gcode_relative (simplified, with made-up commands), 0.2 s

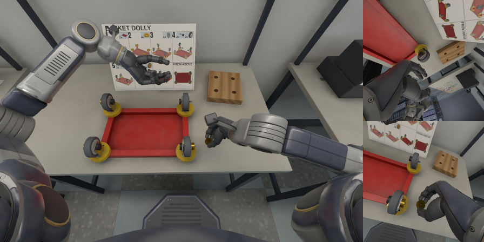R 332 -100 120, -14 33 -93, 97 -13 -19, 19, tips 14 28 124, 24 62 125, 6 61 125, -10 43 56, -22 42 51. L 531 53 259, 1 -100 0, 6 0 100, 31, tips 15 -24 124, 24 -70 125, 6 -70 125, -10 -40 66, -22 -39 59. Base. Head 0 57. Camera 104 -1 598, 54 0 -84, 0 -100 0

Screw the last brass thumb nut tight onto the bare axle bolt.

T1 G91 G1 X12.0 Y0.9 Z23.3 A6.8 B3.9 C-3.0 S4.1
T2 G91 G1 X0.3 Y-0.6 Z-45.3 A-0.6 B7.5 C-0.3 S31.5
